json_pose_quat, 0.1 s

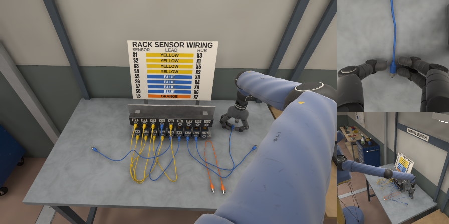R 876 -657 2, 0 0 -100, 43 90 0, 23, tips 0 -23 159, 15 22 160, -15 22 160. Base. Camera 157 -264 853, 72 -1 -70, -2 -100 0
{"arm": {"position": [0.876, -0.657, 0.002], "rotation": [0.002, -0.221, -0.975, -0.001], "gripper": 0.023, "thumb": [0.000, -0.023, 0.159], "index": [0.015, 0.022, 0.160], "middle": [-0.015, 0.022, 0.160]}, "base": [0.000, 0.000, 0.000]}

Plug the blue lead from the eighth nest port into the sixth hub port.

{"arm": {"gripper": 0.014, "thumb": [0.000, -0.019, 0.159], "index": [0.015, 0.017, 0.160], "middle": [-0.015, 0.017, 0.160]}}
